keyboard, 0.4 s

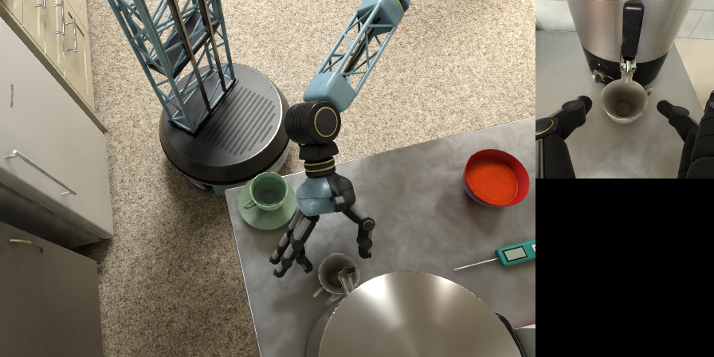R 111 799 158, 18 57 -80, -97 -1 -22, 99, tips 0 -62 176, 30 122 160, 0 60 178, -30 122 159. Camera 1749, -3 92 38, 100 4 0

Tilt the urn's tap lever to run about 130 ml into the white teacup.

> r64 w3 k1 index 0 2 -1 ring 0 1 0
